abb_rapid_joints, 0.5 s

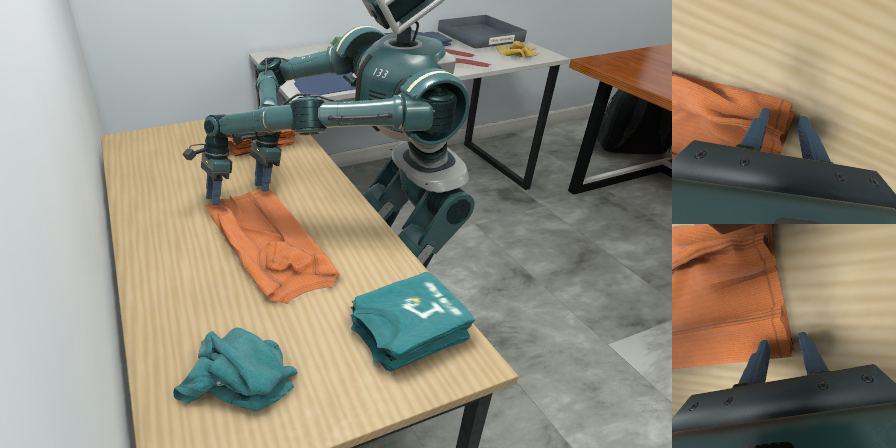R joints 71 38 -88 115 -118 75 69, 429 -82 808, 23 17 -96, 17 -98 -13, 40. L joints 89 -17 -120 39 -84 72 66, 580 -58 809, 23 18 -96, 16 -98 -14, 40. Torso joints 332. Base. Camera 710 1276 1619, -29 -77 -57, -93 36 0
T_ROB_R: MoveAbsJ [71.4,38.0,-88.0,114.6,-118.5,74.9,69.3], vmax, fine, tool0;
T_ROB_R: g_MoveTo 40.4;
T_ROB_L: MoveAbsJ [89.5,-17.2,-119.6,38.6,-84.3,72.4,66.2], vmax, fine, tool0;
T_ROB_L: g_MoveTo 40.4;
Set_torso [332.4];
Set_base [0.0,0.0,0.0];

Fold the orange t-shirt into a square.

T_ROB_R: MoveAbsJ [69.9,37.7,-88.8,113.4,-120.2,73.6,69.5], vmax, fine, tool0;
T_ROB_L: MoveAbsJ [87.2,-18.1,-120.3,36.0,-84.8,71.4,65.2], vmax, fine, tool0;
Set_base [-0.2,0.1,0.0];
